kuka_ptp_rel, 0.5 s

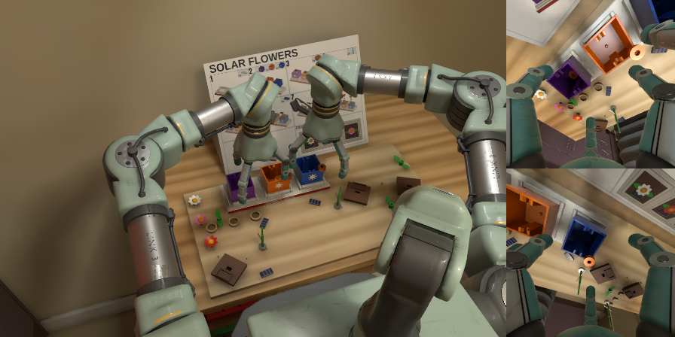R joints 106 31 -104 88 -109 103 -64, 548 -174 101, 0 0 -100, -7 -100 0, 123, tips 0 -69 146, 60 34 147, -60 35 147. L joints 102 8 -96 78 -114 109 -67, 535 -3 104, 1 4 -100, -18 -98 -4, 123, tips 0 69 146, 60 -34 147, -60 -34 147. Torso joints 328. Base. Camera -115 177 847, 66 -18 -73, -29 -96 -3

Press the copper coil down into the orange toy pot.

R: PTP_REL {A1 -1.34, A2 0.23, A3 -0.01, A4 0.61, A5 -0.56, A6 -1.18, A7 1.49}
R: GRIP(122.6)
L: PTP_REL {A1 -1.13, A2 -0.70, A3 -0.56, A4 -1.01, A5 -0.17, A6 -0.60, A7 -0.09}
L: GRIP(123.0)
